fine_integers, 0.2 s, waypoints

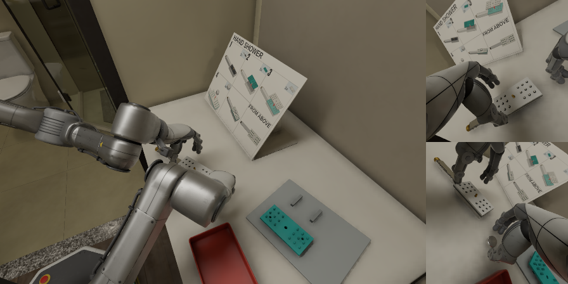R 664 -218 34, 0 0 -100, 78 62 0, 44, tips 14 21 134, 26 81 135, 7 81 135, -11 43 71. L 657 -58 71, 0 0 -100, -94 -35 0, 71, tips 11 -7 134, 26 -94 135, 7 -95 135, -11 -43 71. Base. Camera 521 -482 565, 34 62 -71, 85 -52 -5
66445,-21751,3401,-13640,-28249,-35,4448,1368,2052,13367,2560,8116,13528,721,8125,13502,-1065,4323,7097,65747,-5795,7076,-25801,17921,-3,7125,1142,-706,13437,2575,-9415,13549,714,-9487,13520,-1083,-4333,7123,0,0,0

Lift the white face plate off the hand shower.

66464,-21863,7179,-13484,-28344,-84,4955,1367,1752,13368,2560,8316,13528,721,8425,13502,-1066,4317,7097,66795,-8066,4408,-25746,17921,106,6576,1141,-1203,13436,2576,-9116,13549,715,-9079,13520,-1083,-4333,6923,-63,63,-1
